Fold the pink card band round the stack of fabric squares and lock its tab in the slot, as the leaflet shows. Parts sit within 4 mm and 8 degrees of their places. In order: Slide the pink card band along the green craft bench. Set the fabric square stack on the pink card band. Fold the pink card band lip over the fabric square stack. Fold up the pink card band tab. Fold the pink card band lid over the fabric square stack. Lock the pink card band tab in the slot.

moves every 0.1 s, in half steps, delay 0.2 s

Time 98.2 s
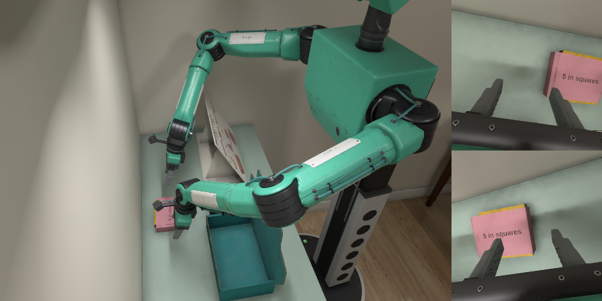C540 R445749497475595480486517598072e489643579 L459749437470595509487486598070e532645379

done
